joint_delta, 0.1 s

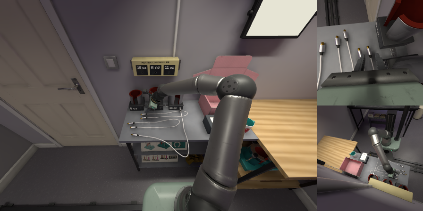R joints 28 41 56 104 -11 32 -64, 566 227 923, 15 52 -84, 99 -9 12, 30. Torso joints 454. Base. Head -1 43. Camera 15 149 1471, 73 -1 -68, -1 -100 0

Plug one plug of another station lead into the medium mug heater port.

R484524492494487496486500 E499500
